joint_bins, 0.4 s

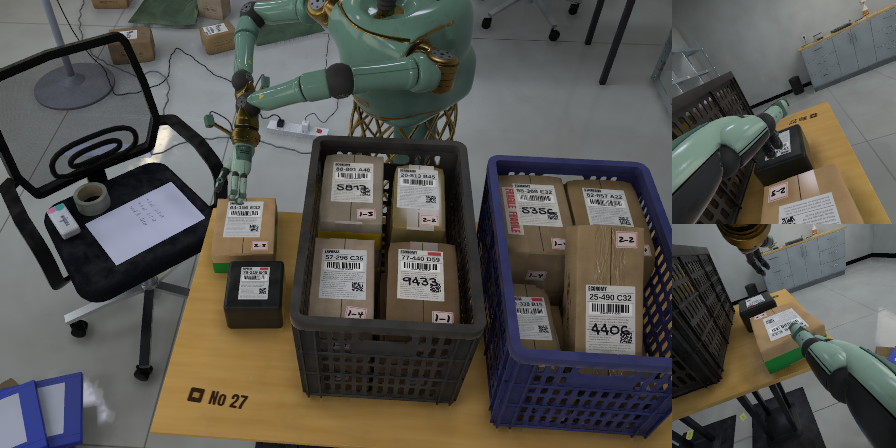R joints 47 66 104 114 104 21 -150, 350 -81 99, -28 80 -53, 96 22 -16, 25, tips 47 88 62, 22 120 82, 4 129 85. L joints 102 -18 45 48 -101 -79 140, 552 40 163, 44 3 -90, -40 -89 -22, 0, tips 54 -80 67, 19 -67 88, 4 -70 93. Torso joints 655. Camera 1054 954 1160, -45 -51 -73, -75 66 0

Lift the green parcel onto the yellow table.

done
